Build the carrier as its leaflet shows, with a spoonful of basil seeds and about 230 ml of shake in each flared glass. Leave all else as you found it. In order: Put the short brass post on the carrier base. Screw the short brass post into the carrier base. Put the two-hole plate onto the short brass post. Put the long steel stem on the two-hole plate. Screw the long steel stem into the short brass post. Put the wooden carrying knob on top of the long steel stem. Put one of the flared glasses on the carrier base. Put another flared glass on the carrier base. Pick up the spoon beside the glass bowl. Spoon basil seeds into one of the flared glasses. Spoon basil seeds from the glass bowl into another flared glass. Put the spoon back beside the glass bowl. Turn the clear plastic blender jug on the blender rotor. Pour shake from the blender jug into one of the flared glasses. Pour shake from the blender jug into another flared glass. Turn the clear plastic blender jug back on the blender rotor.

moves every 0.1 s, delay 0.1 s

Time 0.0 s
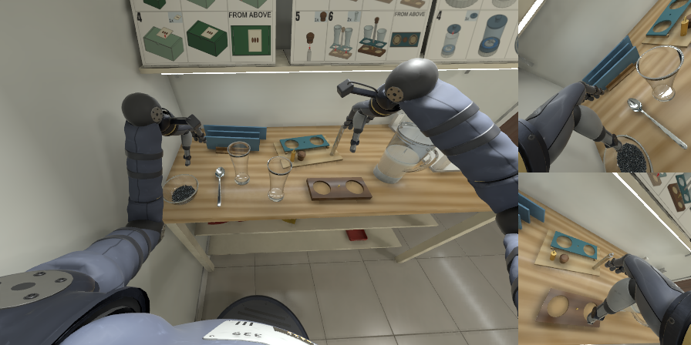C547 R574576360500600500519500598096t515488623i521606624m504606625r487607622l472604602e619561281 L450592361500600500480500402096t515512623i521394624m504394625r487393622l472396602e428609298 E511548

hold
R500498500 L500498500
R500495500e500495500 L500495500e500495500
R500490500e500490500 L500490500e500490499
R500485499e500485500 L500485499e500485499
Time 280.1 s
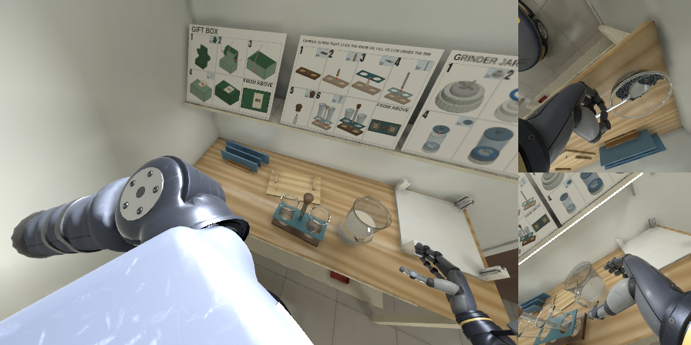C549 R618635284443537574579500561089t515495624i521599625m504598625r488599622l473595607e621565176 L426677371537526589508403524000t517459606i519448607m506454563r490457556l478458551e401582281 E555550

L497498498495505512500e510521477
L497499499501507513500e512521479
L498499501507509513500e514522478
L499500501510509512500e517524475
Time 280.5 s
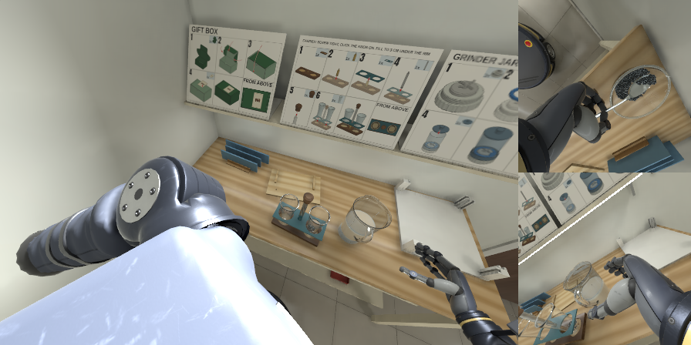C549 R618635284443537574579500561089t515495624i521599625m504598625r488599622l473595607e621565176 L425677371539535585527407526000t517459606i519448607m506454563r490457556l478458551e406591272 E555550

L500500500511509512500e520524475
L500500499511508512500
L500500499510507510500e516516484
L499500499508505507500
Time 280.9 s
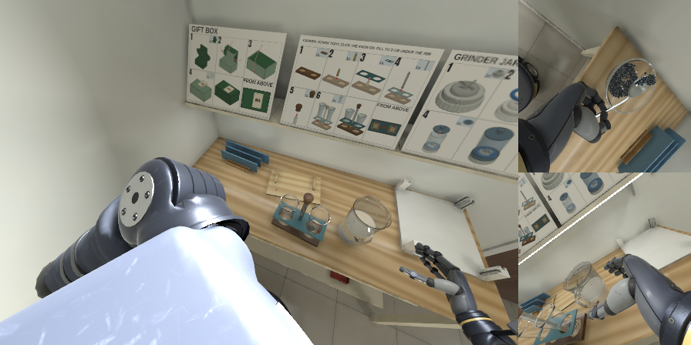C549 R618635284443537574579500561089t515495624i521599625m504598625r488599622l473595607e621565176 L425677371545529585545411507000t517459606i519448607m506454563r490457556l478458551e413599264 E555550

L499500500505503505500
L500500501503502503500
hold
hold
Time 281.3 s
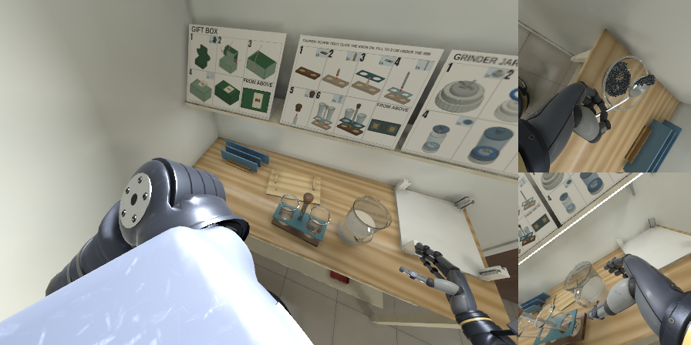C549 R618635284443537574579500561089t515495624i521599625m504598625r488599622l473595607e621565176 L425677371547526584551414498000t517459606i519448607m506454563r490457556l478458551e415601262 E555550

hold
hold
hold
hold
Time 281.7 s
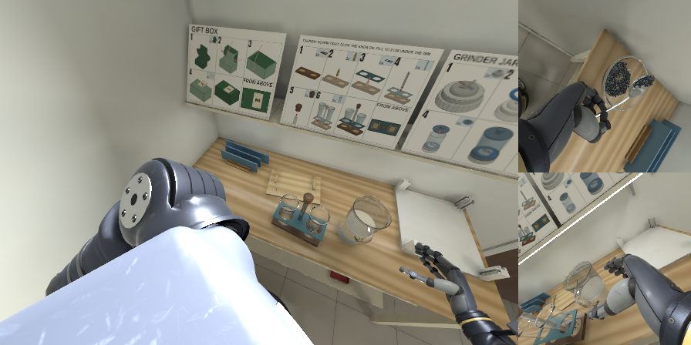C549 R618635284443537574579500561089t515495624i521599625m504598625r488599622l473595607e621565176 L425677371547526584551414498000t517459606i519448607m506454563r490457556l478458551e415601262 E555550

hold
Lt504481487
hold
hold
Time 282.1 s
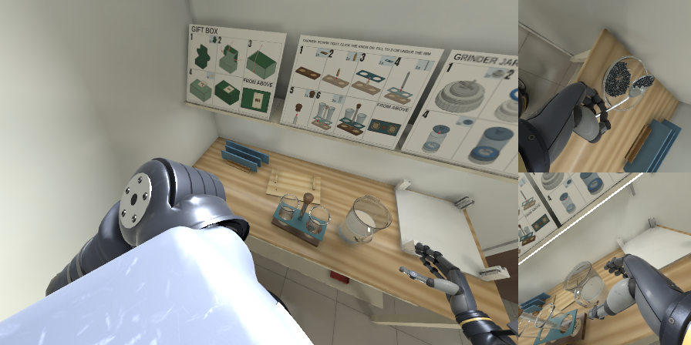C549 R618635284443537574579500561089t515495624i521599625m504598625r488599622l473595607e621565176 L425677371547526584551414498000t517459606i519448607m506454563r490457556l478458551e415601262 E555550

hold
hold
hold
L503498497500502500500
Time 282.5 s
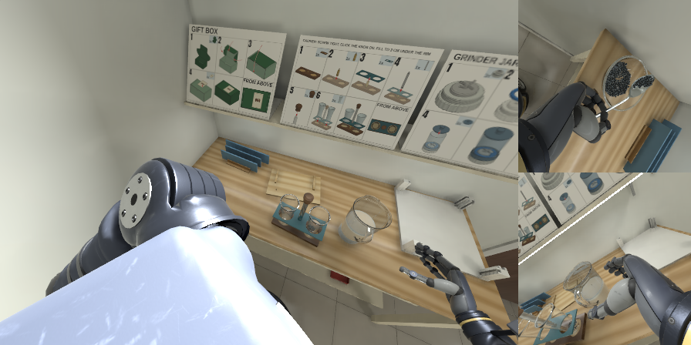C549 R618635284443537574579500561089t515495624i521599625m504598625r488599622l473595607e621565176 L425677371547526584551414498000t517459606i519448607m506454563r490457556l478458551e415601262 E555550

L508497494500504500500
L514494490500508500500
L521491486500512500500
L527489482499516500500
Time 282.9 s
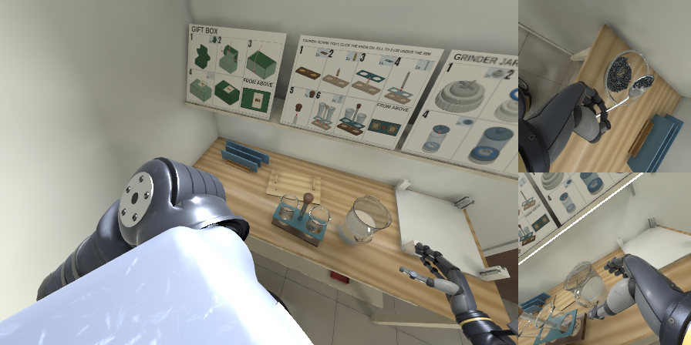C549 R618635284443537574579500561089t515495624i521599625m504598625r488599622l473595607e621565176 L430675367554526580551414494000t517459606i519448607m506454563r490457556l478458551e410595262 E555550

L531488480499517500500
L528488482499516500500
L524490484500514500500e488480508
L522491486500513499500e496492498
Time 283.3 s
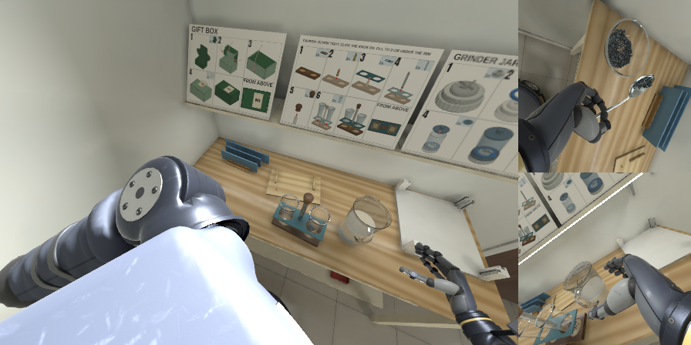C549 R618635284443537574579500561089t515495624i521599625m504598625r488599622l473595607e621565176 L443670359571528565548414484000t517459606i519448607m506454563r490457556l478458551e403584265 E555550

L526490483499514499500e502499489
L531487480499517500500e503500487
L534486479500519500500e503500488
L535486479500520500500e502500491
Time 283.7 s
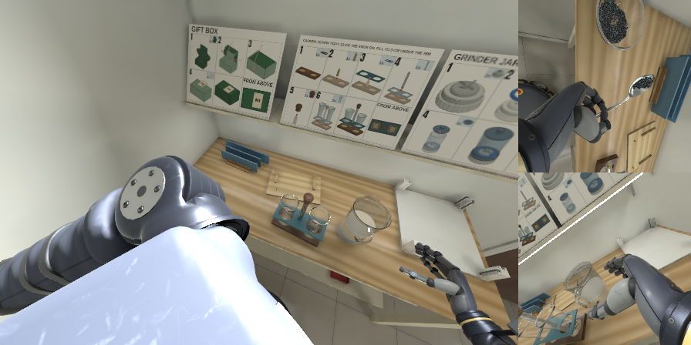C549 R618635284443537574579500561089t515495624i521599625m504598625r488599622l473595607e621565176 L455665351584528547543413475000t517459606i519448607m506454563r490457556l478458551e404584260 E555550

L536486479499520500500e504503492
L536487479499519499500e509510488
L535487479500519499500e510512489
L535486479500519500500e503506500
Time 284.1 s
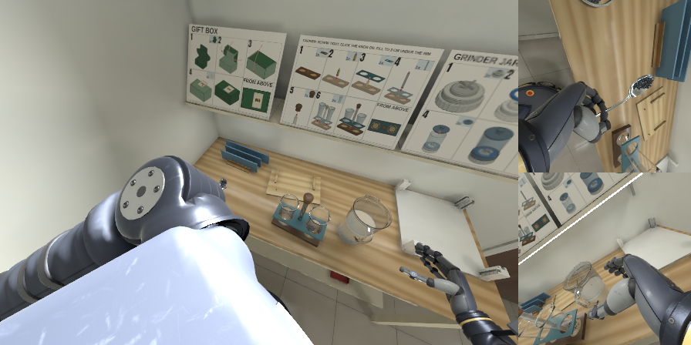C549 R618635284443537574579500561089t515495624i521599625m504598625r488599622l473595607e621565176 L473659339595527518532413463000t517459606i519448607m506454563r490457556l478458551e407587255 E555550

L534487480499518500500e502506503
L532488481499517500500e503507504
L533488481499518499500e504509506
L535487480499519499500e506513508
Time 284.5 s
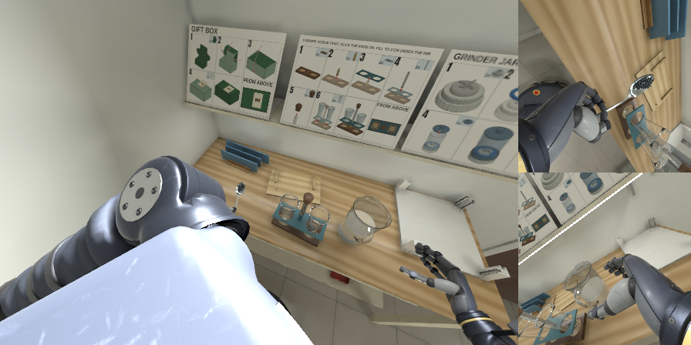C549 R618635284443537574579500561089t515495624i521599625m504598625r488599622l473595607e621565176 L488653329596527492521412457000t517459606i519448607m506454563r490457556l478458551e408590257 E555550

L536487479499519500500e507517509
L537487479500519500500e509519511
L536487481500518500500e507517518
L535488482499517500500
